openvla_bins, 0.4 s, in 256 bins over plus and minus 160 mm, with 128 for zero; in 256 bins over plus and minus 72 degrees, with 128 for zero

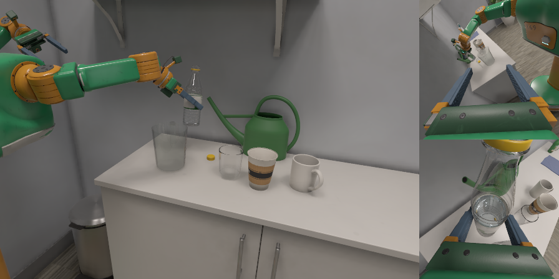R -48 -127 958, 72 54 44, 35 28 -90, 60. L -545 -291 908, 81 55 -22, -57 63 -53, 80. Camera 442, 3 -93 -38

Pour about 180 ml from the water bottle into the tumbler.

149 100 64 121 112 127 160 128 128 128 128 128 128 255
